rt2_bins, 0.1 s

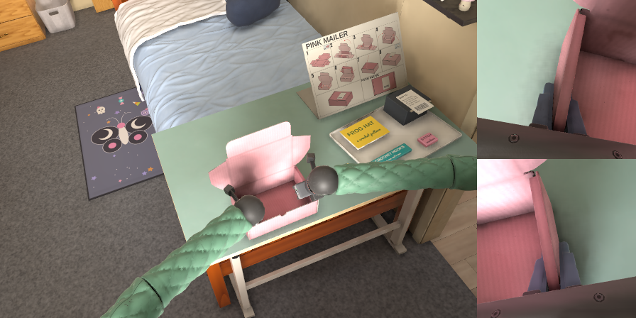R 832 -66 24, 52 0 -85, 1 -100 0, 9. L 827 169 24, 52 1 -86, 2 -100 0, 10. Base. Camera 123 327 1129, 64 -17 -75, -36 -93 -10

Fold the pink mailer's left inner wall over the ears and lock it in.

0 129 129 130 127 129 130 193 128 128 134 128 127 129 193 128 128 128
